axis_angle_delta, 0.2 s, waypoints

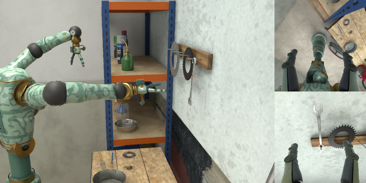R 313 -606 483, 70 -71 7, 71 71 1, 83, tips 0 -50 97, 0 49 97. L 388 -9 507, 0 0 -100, 0 -100 0, 83, tips 0 50 96, 0 -49 97. Camera -548 -1143 749, 76 59 -27, 61 -79 0

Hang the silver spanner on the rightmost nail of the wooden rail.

done
